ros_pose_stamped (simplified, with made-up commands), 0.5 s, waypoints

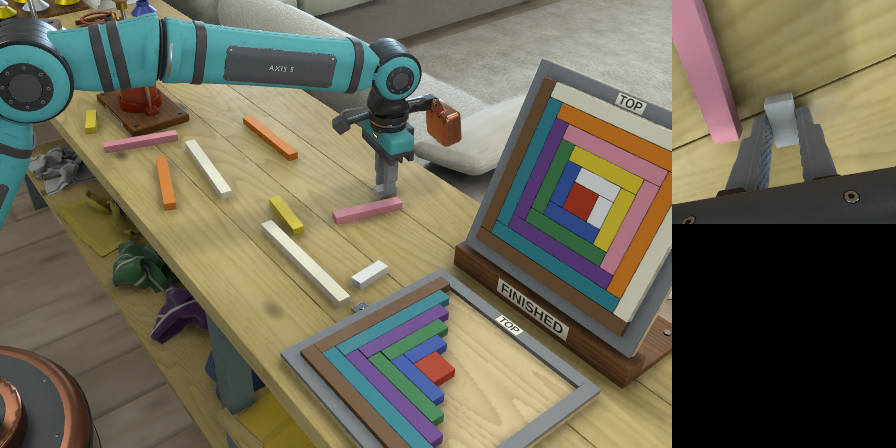R 905 -156 23, 0 0 -100, 7 100 0, 21. Base. Camera 329 -1047 719, 37 71 -60, 88 -47 -1
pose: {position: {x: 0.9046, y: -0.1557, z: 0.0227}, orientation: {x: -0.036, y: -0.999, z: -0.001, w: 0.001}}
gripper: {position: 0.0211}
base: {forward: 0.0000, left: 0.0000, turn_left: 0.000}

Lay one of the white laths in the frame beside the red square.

pose: {position: {x: 0.9034, y: -0.1577, z: 0.0490}, orientation: {x: -0.036, y: -0.999, z: -0.001, w: 0.001}}
gripper: {position: 0.0001}
base: {forward: -0.0002, left: 0.0002, turn_left: 0.000}
